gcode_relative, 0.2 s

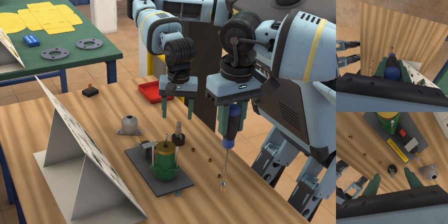R 355 -113 131, 1 0 -100, 87 -50 1, 66. L 436 273 334, 1 0 -100, 100 -1 1, 29. Base. Camera 924 925 849, -39 -76 -51, -89 45 2

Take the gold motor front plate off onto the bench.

T1 G91 G1 X33.7 Y40.1 Z26.0
T2 G91 G1 X0.0 Y0.0 Z0.0 A0.0 B0.0 C0.0 S0.0
